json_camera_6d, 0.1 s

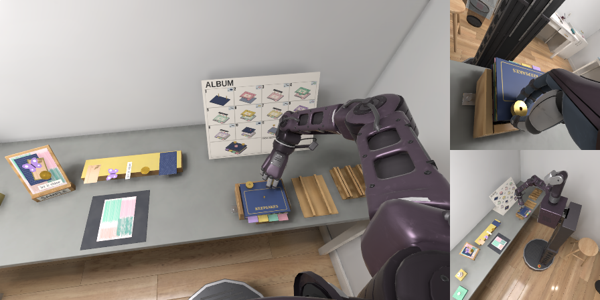R 158 102 723, 0 59 81, -49 70 -52, 20, tips 13 23 105, 20 56 106, 6 54 106, -8 33 55, -18 33 50. Base. Camera 1576, 0 -59 -81
{"arm": {"position": [0.158, 0.102, 0.723], "rotation": [0.872, 0.397, -0.288, -0.490, 0.702, -0.517], "gripper": 0.020, "thumb": [0.013, 0.023, 0.105], "index": [0.020, 0.056, 0.106], "middle": [0.006, 0.054, 0.106], "ring": [-0.008, 0.033, 0.055], "little": [-0.018, 0.033, 0.050]}, "base": [0.000, 0.000, 0.000]}

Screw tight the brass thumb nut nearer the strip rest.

{"arm": {"position": [0.159, 0.103, 0.723], "rotation": [0.690, 0.585, -0.425, -0.724, 0.554, -0.412], "gripper": 0.003, "thumb": [0.014, 0.032, 0.102], "index": [0.019, 0.051, 0.104], "middle": [0.006, 0.051, 0.104], "ring": [-0.008, 0.033, 0.053], "little": [-0.018, 0.033, 0.048]}, "base": [0.000, 0.000, 0.000]}
